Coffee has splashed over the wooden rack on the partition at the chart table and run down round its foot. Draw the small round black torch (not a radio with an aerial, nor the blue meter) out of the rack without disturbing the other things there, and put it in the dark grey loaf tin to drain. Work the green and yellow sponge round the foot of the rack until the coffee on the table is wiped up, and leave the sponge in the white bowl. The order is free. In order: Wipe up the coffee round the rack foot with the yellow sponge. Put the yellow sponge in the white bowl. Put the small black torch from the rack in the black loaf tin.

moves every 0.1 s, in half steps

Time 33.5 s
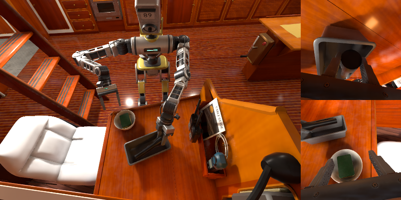C553 R438667361521567429404500472080e375642449 L507690316478587455539466415042e546652407

L491556493498502504500
L498546496
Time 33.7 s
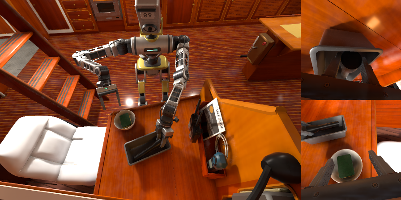C553 R438667361521567429404500472080e375642449 L506696315477586455539466415042e544653407

L500540498
L500532500
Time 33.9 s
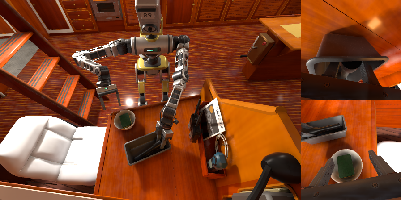C553 R438667361521567429404500472080e375642449 L506700315477586455539466415042e544655408

L502530500500500500510
L502520500
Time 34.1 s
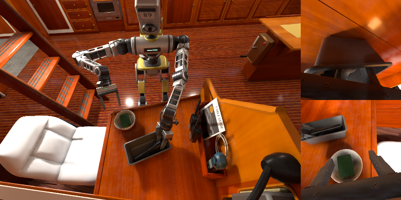C553 R438667361521567429404500472080e375642449 L507702315477586455539466415052e544656408

hold
hold
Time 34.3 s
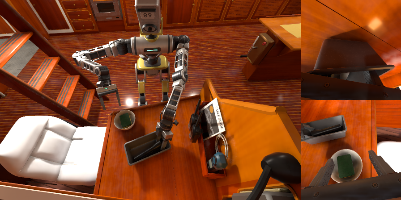C553 R438667361521567429404500472080e375642449 L506703315477586455539466414052e543655408

hold
hold
